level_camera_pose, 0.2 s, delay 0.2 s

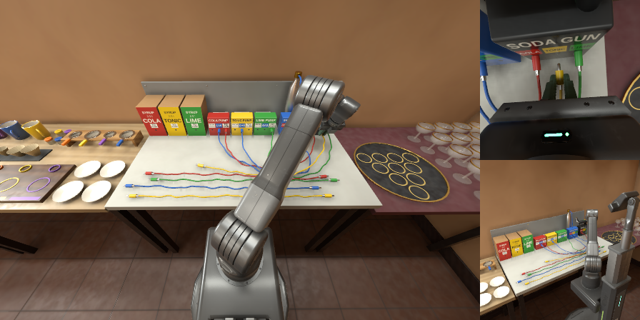R 464 544 738, 1 90 43, 100 0 -1, 14. Base. Head 0 46. Camera 600, 0 72 70, 100 0 0
R616636434501590543600500499014 B500500500 E500500

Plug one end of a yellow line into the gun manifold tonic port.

R616637436500590543600500500000
